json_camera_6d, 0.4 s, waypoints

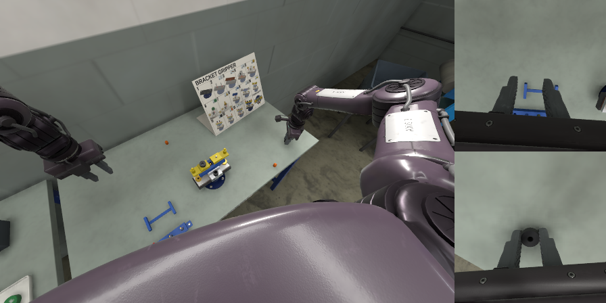R 324 -61 824, 0 55 84, 14 -83 54, 23. L -402 71 485, 0 54 84, 80 -50 32, 34. Base. Camera 677, 0 -54 -84
{"right": {"position": [0.324, -0.061, 0.824], "rotation": [-0.990, -0.120, 0.080, 0.144, -0.830, 0.539], "gripper": 0.023}, "left": {"position": [-0.402, 0.071, 0.485], "rotation": [-0.599, -0.673, 0.435, 0.801, -0.504, 0.323], "gripper": 0.034}, "base": [0.000, 0.000, 0.000]}

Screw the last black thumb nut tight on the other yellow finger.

{"right": {"position": [0.300, -0.073, 0.783], "rotation": [-0.998, -0.057, 0.038, 0.068, -0.840, 0.539], "gripper": 0.000}, "left": {"position": [-0.402, 0.071, 0.484], "rotation": [-0.599, -0.673, 0.435, 0.801, -0.504, 0.323], "gripper": 0.034}, "base": [0.000, 0.000, 0.000]}
